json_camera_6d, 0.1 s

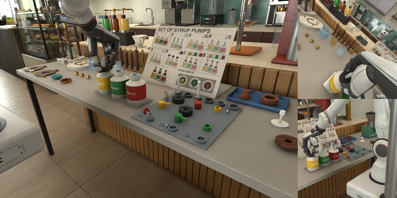R -201 -148 874, 4 91 41, 43 -39 81, 40, tips 21 36 176, 34 98 178, 9 97 178, -14 60 80, -31 60 72. Base. Camera 338, -4 -91 -41
{"arm": {"position": [-0.201, -0.148, 0.874], "rotation": [-0.900, -0.143, 0.411, 0.433, -0.391, 0.812], "gripper": 0.040, "thumb": [0.021, 0.036, 0.176], "index": [0.034, 0.098, 0.178], "middle": [0.009, 0.097, 0.178], "ring": [-0.014, 0.060, 0.080], "little": [-0.031, 0.060, 0.072]}, "base": [0.000, 0.000, 0.000]}

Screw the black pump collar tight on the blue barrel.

{"arm": {"position": [-0.203, -0.148, 0.873], "rotation": [-0.859, -0.176, 0.481, 0.511, -0.376, 0.773], "gripper": 0.025, "thumb": [0.023, 0.049, 0.174], "index": [0.033, 0.090, 0.177], "middle": [0.009, 0.089, 0.175], "ring": [-0.014, 0.060, 0.080], "little": [-0.031, 0.059, 0.072]}, "base": [0.000, 0.000, 0.000]}
